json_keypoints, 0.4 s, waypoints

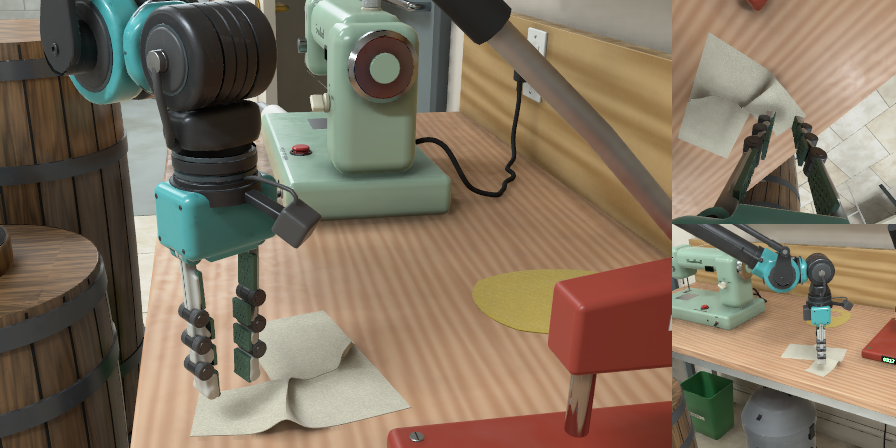R 716 349 52, 0 0 -100, 53 -85 0, 27. Camera 1287 344 392, -92 16 -36, 17 99 0
{"arm": {"points": [716.4, 349.0, 172.0, 703.4, 369.4, 52.1, 728.5, 329.3, 51.9]}}

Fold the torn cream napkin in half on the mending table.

{"arm": {"points": [724.1, 332.2, 153.1, 709.0, 351.1, 33.2, 738.3, 313.9, 33.0]}}
